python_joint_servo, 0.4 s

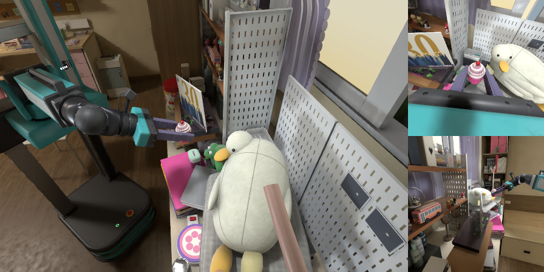R joints 5 97 11 57 -71 -70, 698 156 1122, 46 75 -47, 85 -52 0, 44. Torso joints 665. Camera 1063 -222 1565, -46 59 -66, 81 59 -4
arm.servo_j([0.086, 1.693, 0.011, 0.988, -1.233, -1.229])
arm.gripper.move(0.044)
torso.move(0.665)

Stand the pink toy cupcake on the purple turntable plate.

arm.servo_j([0.174, 1.562, 0.024, 1.011, -1.112, -1.307])
arm.gripper.move(0.034)
